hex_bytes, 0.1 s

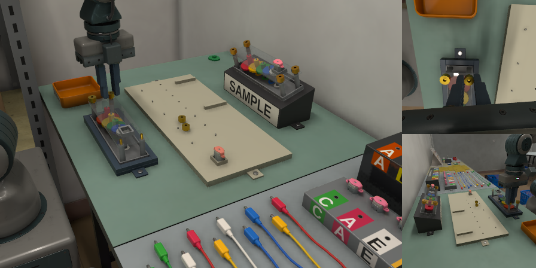R -192 383 788, 0 100 0, 81 0 58, 16. Camera 1275, 1 53 85, 100 -1 0

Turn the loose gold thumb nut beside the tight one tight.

8008008007FF800A17EAD
